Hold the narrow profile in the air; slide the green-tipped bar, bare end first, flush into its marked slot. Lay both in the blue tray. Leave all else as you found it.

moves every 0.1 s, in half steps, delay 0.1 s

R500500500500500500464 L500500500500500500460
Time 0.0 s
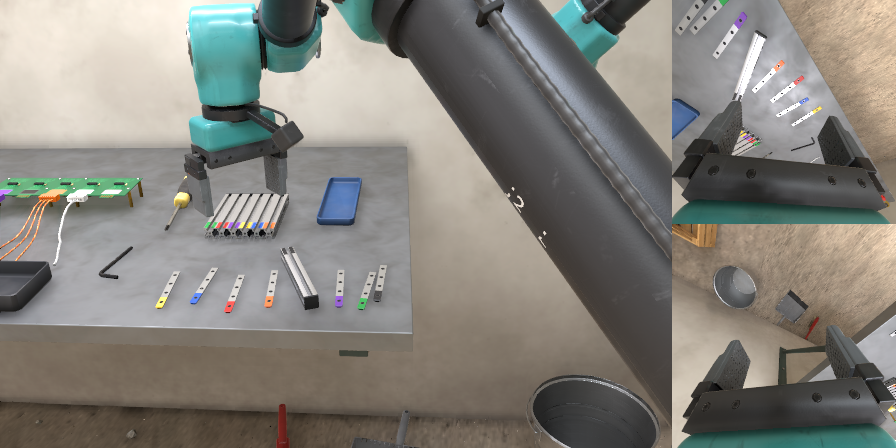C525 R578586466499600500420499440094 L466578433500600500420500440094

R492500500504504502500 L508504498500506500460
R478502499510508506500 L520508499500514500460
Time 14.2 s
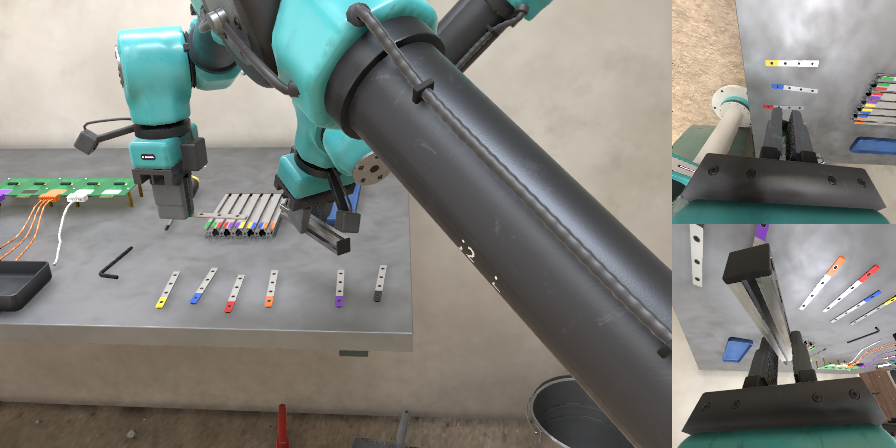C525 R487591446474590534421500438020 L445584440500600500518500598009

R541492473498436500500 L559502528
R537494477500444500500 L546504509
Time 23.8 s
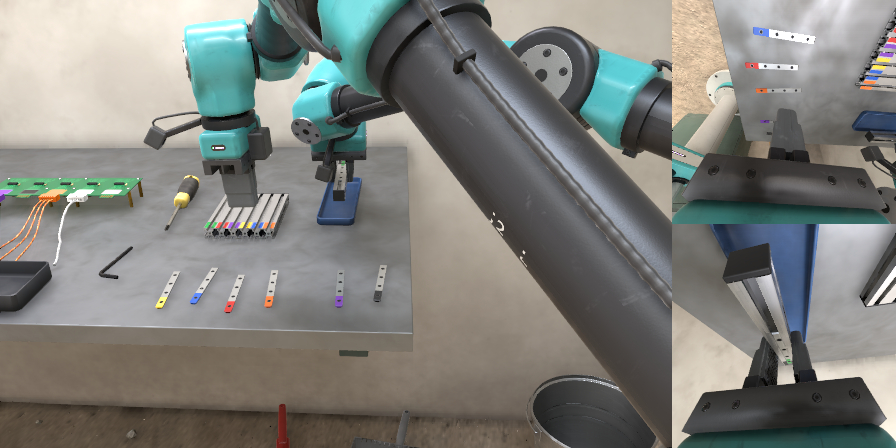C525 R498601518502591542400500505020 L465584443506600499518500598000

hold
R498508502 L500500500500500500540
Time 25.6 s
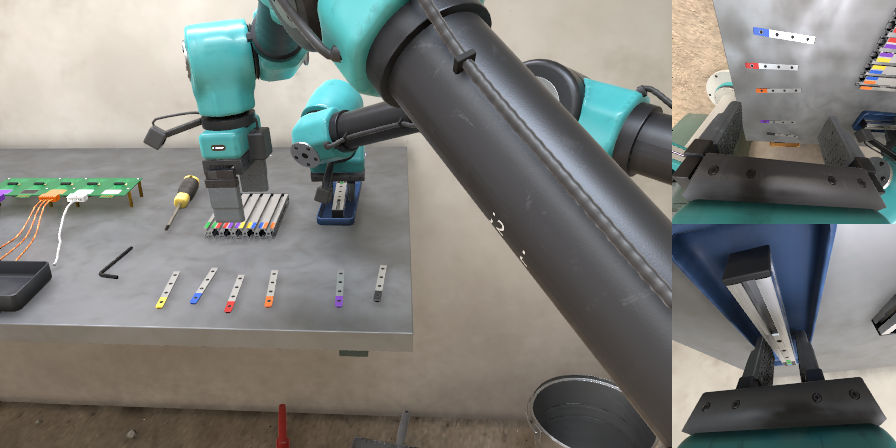C525 R497611519502591542400500505029 L465584443506600499518500598094

R500498500
R500486500
R500468498
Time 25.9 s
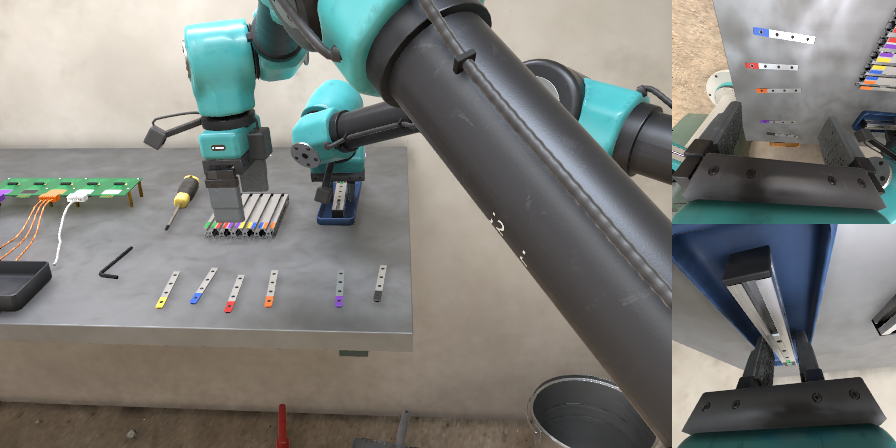C525 R497611519502591542400500505029 L465584443506600499518500598094

R500438494
R498416488
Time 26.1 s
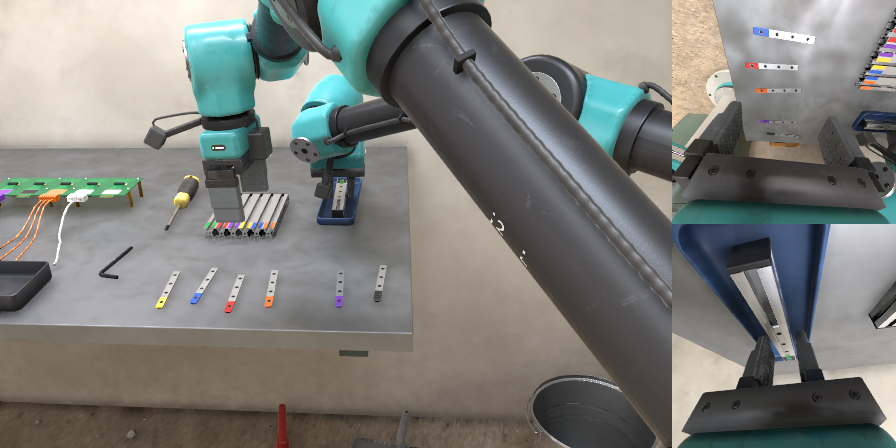C525 R497608519502591542400500505029 L465584443506600499518500598094

R499414480
R499422474
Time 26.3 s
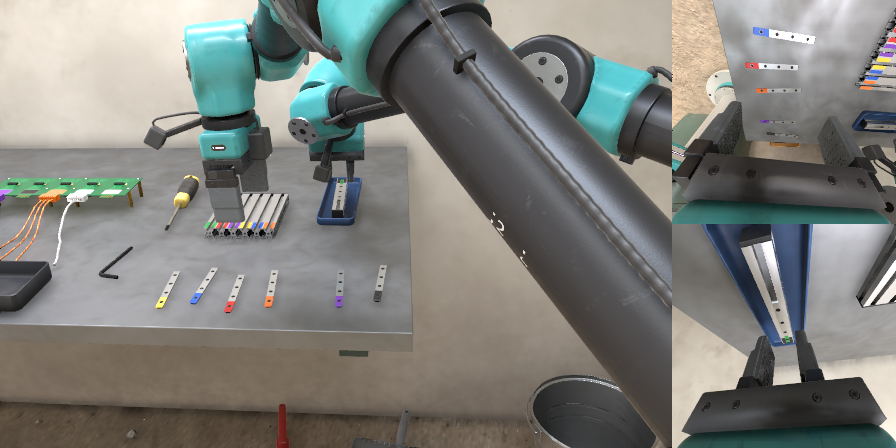C525 R496599518502591542400500505029 L465584443506600499518500598094

R499442478
R498464486
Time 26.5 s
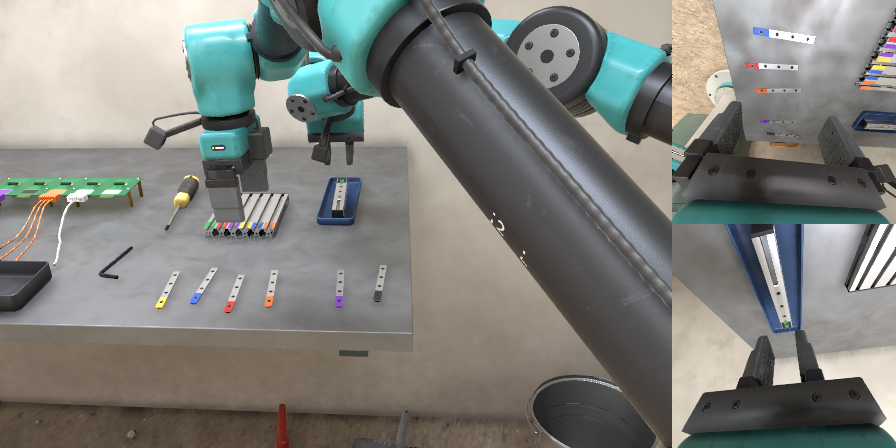C525 R496590515502591542400500505029 L465584443506600499518500598094

R500484494
R500494496
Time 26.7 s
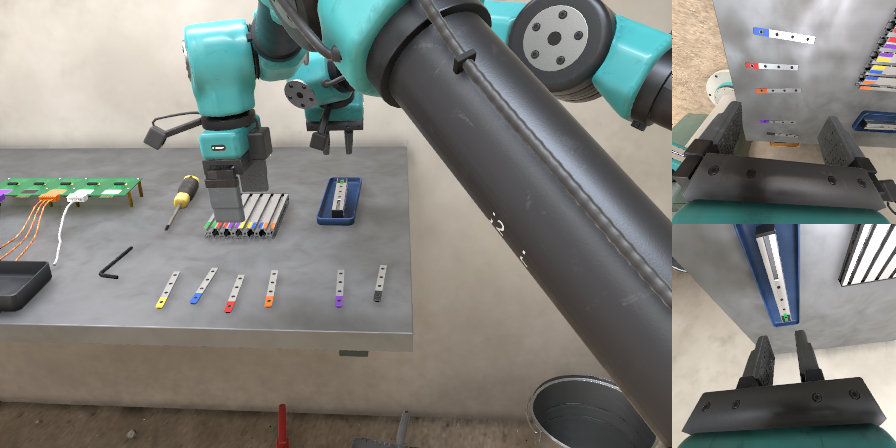C525 R496586513502591542400500505029 L465584443506600499518500598094

hold
hold
